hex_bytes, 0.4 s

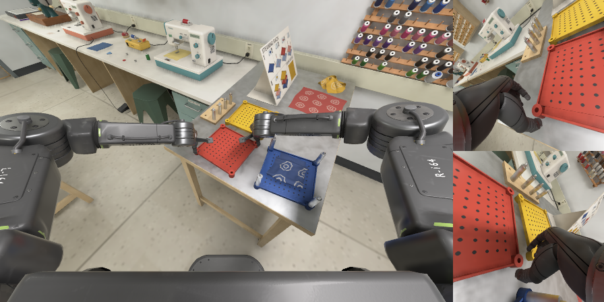R 131 517 464, 22 97 3, -15 0 99, 26, tips 12 13 104, 12 66 105, 6 36 62, -8 34 55, -18 33 50. L -131 517 424, 0 100 0, 14 0 -99, 27, tips 13 -12 104, 13 -66 105, 5 -37 63, -8 -34 56, -18 -33 50. Base. Head 0 52. Camera 560, 0 79 61, 100 0 0

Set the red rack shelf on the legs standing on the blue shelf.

8118028437F37FE803AC98008008008008008008008008008008008008008008007FC7FA848800800800AA6800800800800800800800800800800800800800800800800800800800800
